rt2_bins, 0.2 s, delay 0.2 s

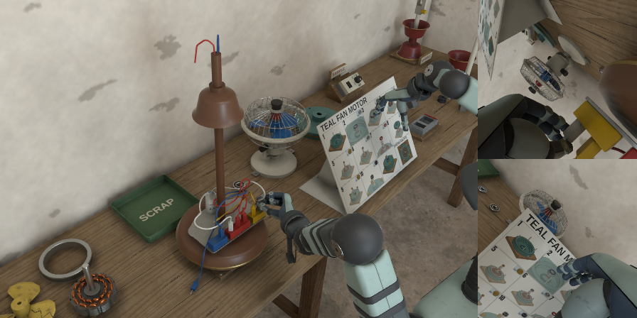R 498 -243 313, 0 0 -100, 100 0 0, 81, tips 13 -10 103, 18 89 104, 3 90 105, -11 90 102. L 578 148 162, 90 42 -13, -42 91 -1, 0, tips 9 -34 104, 20 -49 106, 5 -42 104, -8 -35 47. Camera -160 769 1060, 63 -47 -61, -60 -80 0

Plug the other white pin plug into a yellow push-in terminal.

0 128 128 128 128 128 128 0 128 128 128 128 128 128 128 128 128 128 128 128 128 128 129 128 128 128 255 128 129 128 128 127 128 128 128 128 128 128 128
